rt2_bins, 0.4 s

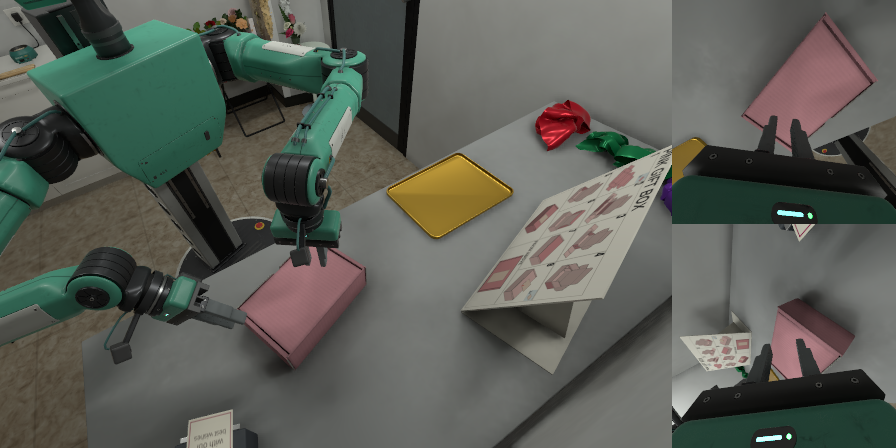R 602 -221 159, 56 42 -71, -63 -35 -70, 36. L 644 -44 173, 0 0 -100, -85 -52 0, 20. Base. Camera 933 -254 695, -46 44 -77, 77 63 -9

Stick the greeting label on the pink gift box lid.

0 131 69 128 167 127 23 172 148 132 136 128 128 157 208 128 128 128
